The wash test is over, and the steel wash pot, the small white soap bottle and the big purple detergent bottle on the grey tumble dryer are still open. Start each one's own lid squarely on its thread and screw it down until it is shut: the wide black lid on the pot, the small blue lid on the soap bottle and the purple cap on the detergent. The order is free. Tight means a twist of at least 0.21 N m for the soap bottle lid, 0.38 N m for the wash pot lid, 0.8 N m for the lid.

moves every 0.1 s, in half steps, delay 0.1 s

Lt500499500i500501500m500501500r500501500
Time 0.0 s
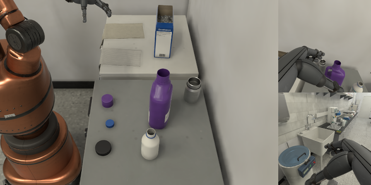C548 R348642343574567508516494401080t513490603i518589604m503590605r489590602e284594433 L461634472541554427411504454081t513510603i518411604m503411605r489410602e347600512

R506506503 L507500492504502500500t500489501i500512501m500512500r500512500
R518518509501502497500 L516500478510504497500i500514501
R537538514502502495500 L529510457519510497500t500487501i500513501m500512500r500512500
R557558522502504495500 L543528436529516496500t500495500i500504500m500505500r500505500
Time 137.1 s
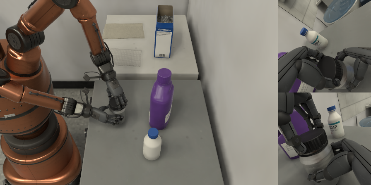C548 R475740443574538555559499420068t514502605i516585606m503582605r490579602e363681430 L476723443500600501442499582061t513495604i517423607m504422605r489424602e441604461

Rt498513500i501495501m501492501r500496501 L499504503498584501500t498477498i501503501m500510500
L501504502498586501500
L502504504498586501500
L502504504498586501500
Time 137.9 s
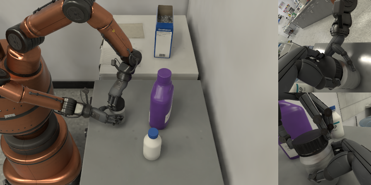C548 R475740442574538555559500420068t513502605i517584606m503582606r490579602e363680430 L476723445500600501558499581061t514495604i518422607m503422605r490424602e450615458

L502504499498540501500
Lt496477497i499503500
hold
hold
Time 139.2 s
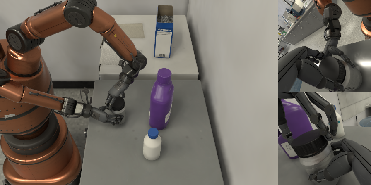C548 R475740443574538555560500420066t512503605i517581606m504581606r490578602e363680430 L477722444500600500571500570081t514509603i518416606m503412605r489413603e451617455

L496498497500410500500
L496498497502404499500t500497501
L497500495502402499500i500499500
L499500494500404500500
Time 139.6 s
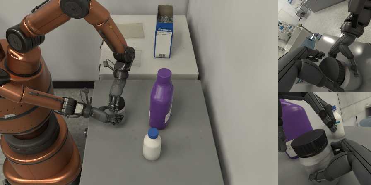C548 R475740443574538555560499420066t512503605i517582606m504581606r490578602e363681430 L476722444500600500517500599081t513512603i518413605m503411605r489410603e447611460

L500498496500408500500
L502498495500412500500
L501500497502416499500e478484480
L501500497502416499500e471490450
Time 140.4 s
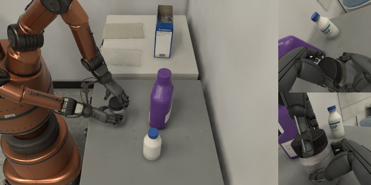C548 R475740443574538555560500420066t512503605i517581606m504581606r490578602e363681430 L476722442499600500408499539081t513511603i518411604m503410605r489410603e435603450

L506498499504422498500
L505498497502440499500
L504498495501464497500
hold
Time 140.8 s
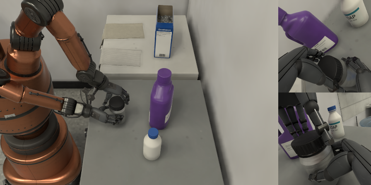C548 R475740443574538555560499420066t512503605i517581606m503581606r490578603e363681430 L477722442499600500401499484081t513511603i518411604m503410605r489410603e426605435

hold
hold
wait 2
L498498501t500495502i500504501m500501500r500504500
L496500502t500487503i500508502m500503500r500507500
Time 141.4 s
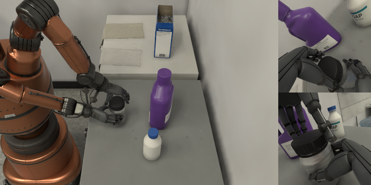C548 R475740443574538555560499420066t512503605i517581606m503581606r490578603e363681430 L477722441500600501402500478081t513511603i518411604m503410605r489410603e424606431

L496500502t500494501i500507501m500505500r500504500
Li500505500m500505500r500503499
Lt500500499i500503499m500505500r500504500
Lt500501500i500504500m500505500
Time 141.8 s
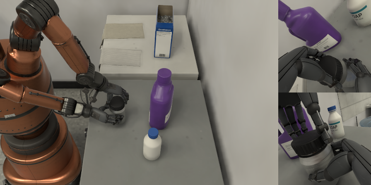C548 R475740443574538555560499420066t512503605i517581606m503581606r490578603e363681430 L477722442500600501402500478074t513504605i518419606m503415605r489416603e424606431

Lt499500500i500499500m500505500r500505500
Lt499498499m500505500r500504500
Li500498500m500499500r500504500
Lt500497500m500499500r500505500
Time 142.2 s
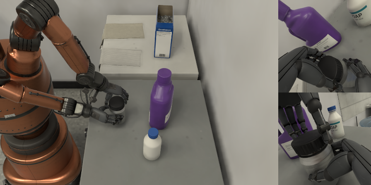C548 R475740443574538555560499420066t512503605i517581606m503581606r490578603e363681430 L477722442500600501402500478072t512503605i518419605m504419605r489421602e424606431

Lt500496500
Lt500496500r500499500
Rt504543491i500482502r501493500
Lt500496500
Lt500496500
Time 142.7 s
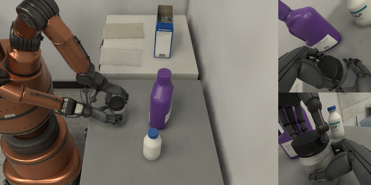C548 R475740443574538555560499420066t513503605i517582606m503581606r490578603e363681430 L477722442500600501402500478067t512497605i518418605m504417605r489421602e424606431

hold
Lt500496500
Lt500499500i500501500
Lt501486499i500509501m500505500r500502500
Lt502472495i499517501m500510500r500504500
Lt503465492i499521501m500513500r500506500
Lr501506500
Lt502465491i499523499m500515499r501507500
hold
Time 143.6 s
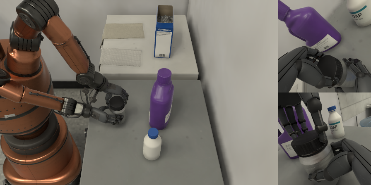C548 R475740443574538555560499420066t513503605i517582606m503581606r490578603e363681430 L477722442500600501402500478059t513491605i518421606m503418605r489422602e424606431

hold
Lt502464490i499521499
L498498501500504500500
L498500501500522500500
L496500502500544500500
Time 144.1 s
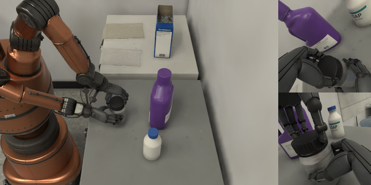C548 R475740443574538555560499420066t513503605i517582606m503581606r490578603e363681430 L477722441500600501402500479059t513492605i518422606m503419605r489422602e425605432

L495498503498562501500
Rt502543491m501483499 L495498503498572501500
L495498503498562501500
L496498500498548501500
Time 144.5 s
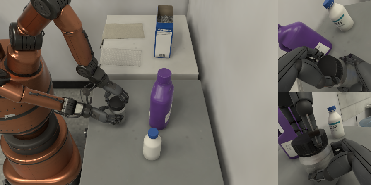C548 R475740443574538555560499420066t513503605i517582606m503581606r490578602e363681430 L476722442500600501402500521059t514491605i518422605m502419605r489423602e433603446

L496498500498540501500
L496500502498538501500t499464490m502513499r501506500e512502519
L497500504498536501500
L496500502500536500500
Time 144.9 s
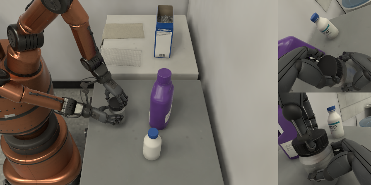C548 R475740443575538555559499419066t514503605i517582606m504581606r490578602e363680430 L475722442500600500414500551059t516491605i517421605m502419605r488423602e437603452

Rt500543491r500493501 L496500502500536500500t495465490i500522499r502506500
L496500502498534501500
L496500502498522501500
L498500501500510500500t492465490r503506500
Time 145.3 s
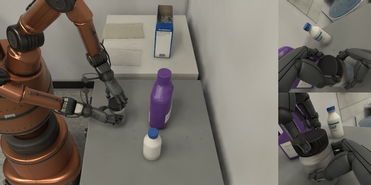C548 R475740442575538554559499419066t514503605i517582606m504581606r490578603e363680430 L475722443500600500429500570058t517491605i517421605m502419605r488424602e439604456

hold
hold
Rt499533495i500487501m500488499r500495500 L497500499500500500500t490465490m503514500
Rt499511500i500496501m500496500r500498500 L497500499500496500500
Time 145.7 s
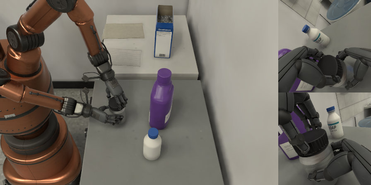C548 R475740442575538553558499419066t514502605i517582606m504580606r490578603e364680430 L475722443500600500431500572058t517491605i517421605m502419605r488424602e439604456

Rt500499500i500501500m500501500r500501500e505492504
Rt500497500i500503499m500503500r500503500
Rt500495500i500504498m500505500r500504500
Rt499484496i501517491m500518495r501516497 Li499519499m502513499
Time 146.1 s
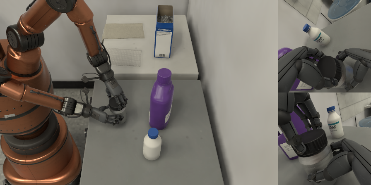C548 R475740443575538554559499419071t514499605i516584606m504582606r489579603e364679431 L475722443500600500429500570059t507492604i518423605m504419605r489421602e439604455

Rt498480492i501520489m500517494r500520493 Lt505464491r501508501
R499496498t498484493i501512494
Ri501502499r500508496 Lt509464491m500513499
R497498499t500498499m500501499
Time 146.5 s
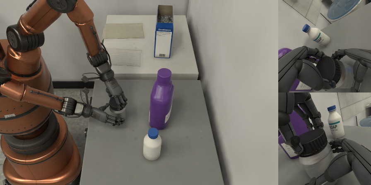C548 R475740443574538555560500420080t512482599i517601597m504599600r490598598e364679431 L475723443500600500430500571058t503492604i519424605m505419605r490420602e439604455

R487496493t501500500 Lt510463491m499513499r500507501
R477492483
R459488470
R445484461
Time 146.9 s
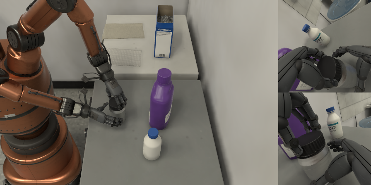C548 R473739441574538555560499420080t513480598i518599598m504600600r490600596e363677428 L475723443500600500430500571059t509492604i519423605m504419605r490422602e439604455

R438478456
R436474457 L500496500t506463491i497519500r500505500
R436468457 L500488500
R438460456 L501478502
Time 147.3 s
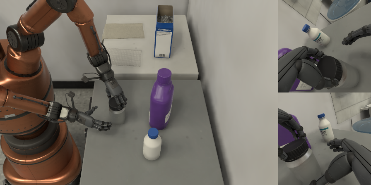C548 R460734432574538555560499420080t513480598i518599598m504600599r490600597e353670416 L475723443500600501430500571059t511493604i519423605m504420605r490422603e439604455

R442456458 L504472507500498500500
R444458462e448454466 L512470519500496500500e488486515
R457466471 L527480538500490500500e496492522
R474478480 L540490554500486500500
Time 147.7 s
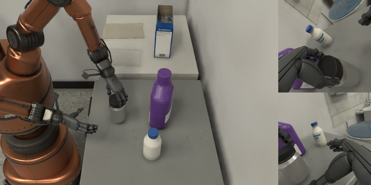C548 R447726422574538555559499420080t513480598i518599598m504600599r490600597e341660406 L476718445500600501429500570059t514492605i518422605m503420605r489423603e436600459

R487490493 L547498568500484500500
L550498569500484500500t500463490i499521499r501505500
L551498570500482500500
L553496569499482498500
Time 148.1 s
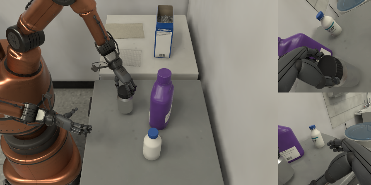C548 R444723420574538555560500420080t513480598i518599598m504600599r490600597e337657404 L486717458500600500421499562059t514492605i518422605m503419605r489423602e439602463

L554498568499482498500
L557498565500480500500
L561498560500480500500
L565496554502480499500
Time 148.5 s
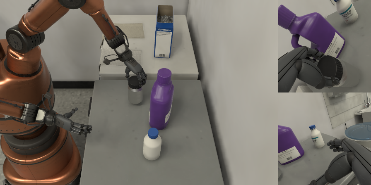C548 R444723420574538555560500420080t513480598i518599598m504600599r490600597e337657404 L498717473500600500413500550059t513492605i518422605m503419605r489423602e445607465

L571496548502480499500
L574496542499478498500
L576498537499478498500
L578498531500480500500
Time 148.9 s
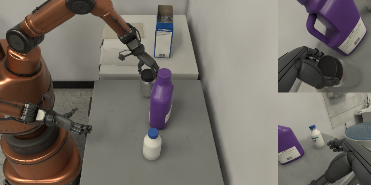C548 R444723420574538555560500420080t513480598i518599598m504600599r490600597e337657404 L513717484500600500407500536059t513492605i518422605m503419605r489423602e450613467

L581496525502480499500
L584496521502478499500
L585496519500478500500
L584496517499478498500
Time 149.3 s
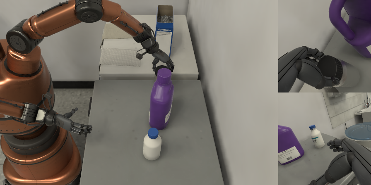C548 R444723420574538555560500420080t513480598i518599598m504600599r490600597e337657404 L530717490499600501402499521059t513492605i518422605m503419605r489423602e457623467

L585496516499478498500
L581496516501478497500
L566500513501482497500
L548504509499488498500
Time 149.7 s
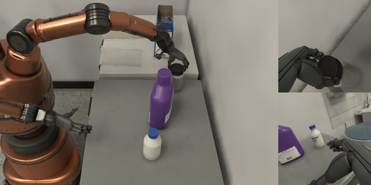C548 R444723420574538555560500420080t513480598i518599598m504600599r490600597e337657404 L549716494500600501400500505059t513492605i518422605m503419605r489423602e463637467

L528512506500492500500
L511518503
L503518501
L500516500499500498500t500464490r502505500
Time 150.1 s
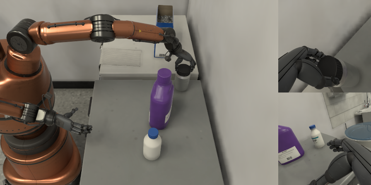C548 R444723420574538555560500420080t513480598i518599598m504600599r490600597e337657404 L556720495499600501400499499059t513492605i518422605m503419605r489423602e465647469

hold
L498502501
hold
R500500500
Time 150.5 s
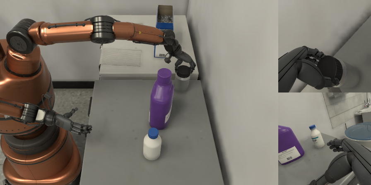C548 R444723420574538555560500420080t513480598i518599598m504600599r490600597e337657404 L556721495500600500400500499059t512492604i518422605m504420605r490422602e466648469

L499504503t501471495i499515500m501509500r501504500
L499502503t500490499i499505500m500503500r500501500
L498500501t500501500i500499500m500499500r500499500
L500500500t500503500i500497500m500497500r500497500
Lt500505499i500495500m500495500r500495500
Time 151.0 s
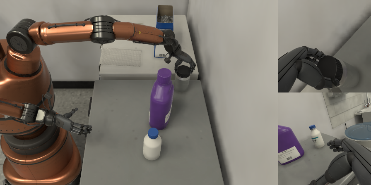C548 R444723420574538555560500420080t513480598i518599598m504600599r490600597e337658404 L556721495500600500400500499062t512494604i518421605m504418605r489421602e466648469

Lt501521497i499490499m500491500r500492500
Lm500493500r500493500
L500498500t501513498m500496500r500493500
Lt500501500
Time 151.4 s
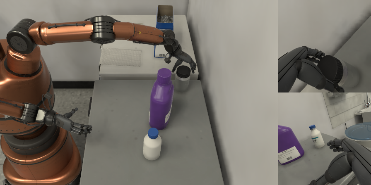C548 R444723420574538555560500420080t513480598i518599598m504600599r490600597e337658404 L556722495500600500400500499081t513513602i518411604m504410605r489413602e466648469

hold
L498494501
L498482501
L500464500t500499500
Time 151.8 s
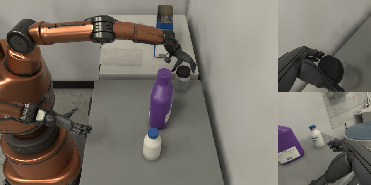C548 R444723420574538555560500420080t513480598i518599598m504600599r490600597e337658404 L556721495500600500400500499081t512512603i517410604m504410605r489410602e466648469

L496444500499500498500
L483430502500500496500
L458428506501500488500
L433436511501500481500
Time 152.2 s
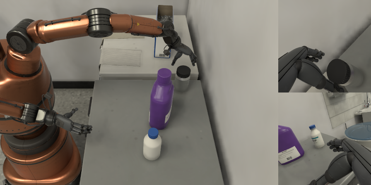C548 R444723420574538555560500420080t513480598i518599598m504600599r490600597e337658404 L554708496503600500400503499081t513511603i517410604m504410605r489410602e463639467

L418444512499500478500
L414450514499502478500
L413454515502502478500
L417456514502500478500
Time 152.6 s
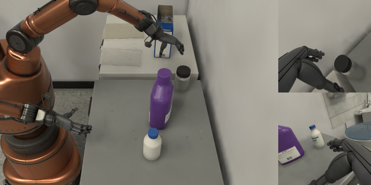C548 R444723420574538555560500420080t513480598i518599598m504600599r490600597e337658404 L536697498520598500402520499081t513511603i517410604m504410605r489410602e452614469

L436464511502500483500
L457476509502500490500
L480490506500500496500
hold
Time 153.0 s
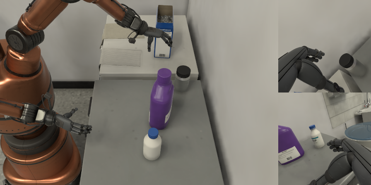C548 R444723420574538555560500420080t513480598i518599598m504600599r490600597e337658404 L524690500531595501405531499081t513511603i517410604m504410605r489410602e442603469

L500500500
hold
hold
hold
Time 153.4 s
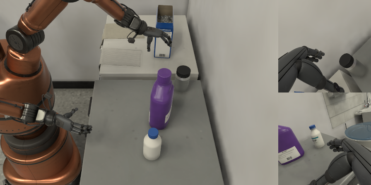C548 R444723420574538555560500420080t513480598i518599598m504600599r490600597e337658404 L524690500531595501405531499081t513511603i517410604m504410605r489410602e441602470

hold
hold
hold
hold
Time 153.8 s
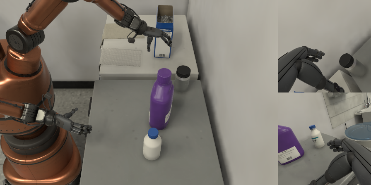C548 R444723420574538555560500420080t513480598i518599598m504600599r490600597e337658404 L524690500531595501405531499081t513511603i517410604m504410605r489410602e441602470

hold
hold
hold
hold
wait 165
done
